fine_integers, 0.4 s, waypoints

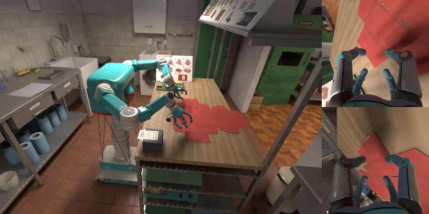R 578 -301 76, 62 -18 -76, -3 97 -25, 60, tips 0 -37 123, 37 0 123, 0 37 123, -37 0 123. L 564 119 69, 61 23 -76, 4 -96 -27, 60, tips 0 37 123, 36 0 123, 0 -36 123, -37 0 123. Base. Camera 479 -1111 688, -7 85 -52, 100 10 3
57776,-30052,7551,-1457,24596,-2991,6023,0,-3664,12285,3716,0,12338,0,3699,12310,-3650,0,12318,56398,11933,6868,-27195,762,-9267,6014,0,3717,12337,3647,0,12319,0,-3637,12330,-3722,0,12321,0,0,0

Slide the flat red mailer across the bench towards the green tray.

58021,-30165,5166,-1499,24550,-3012,6066,0,-3680,12288,3682,0,12332,0,3752,12312,-3639,0,12325,56470,11724,4762,-27189,615,-9350,6002,0,3773,12364,3676,0,12324,0,-3687,12340,-3756,0,12356,10,2,0
